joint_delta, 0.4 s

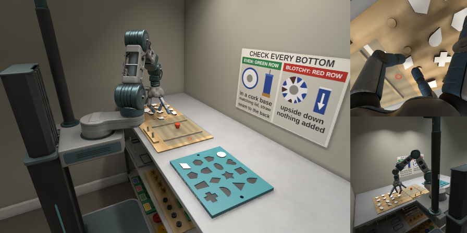R joints 15 -67 22 112 0 46 35, 443 242 75, 0 0 -100, 96 29 0, 25, tips 0 -22 158, 124 0 138, 0 22 158, -124 0 138. Torso joints 589. Base. Camera 25 -924 558, 39 83 -40, 90 -43 -1

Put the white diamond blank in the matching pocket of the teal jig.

R524495534482505485077501t500500500i500500500m500500500r500500500
